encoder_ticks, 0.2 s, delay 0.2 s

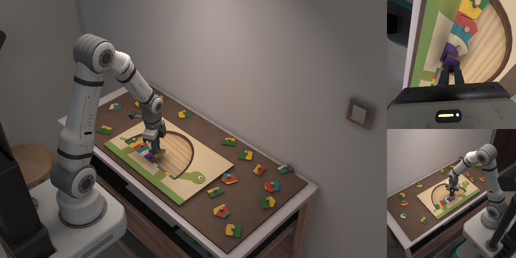R joints -9 20 131 0 28 -107, 440 62 875, 0 0 -100, 89 46 0, 11. Torso joints 474. Base. Camera -346 -1012 2068, 52 57 -64, 72 -70 -3
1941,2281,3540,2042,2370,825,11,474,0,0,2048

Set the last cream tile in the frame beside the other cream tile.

1950,2284,3541,2043,2365,793,0,474,0,0,2048
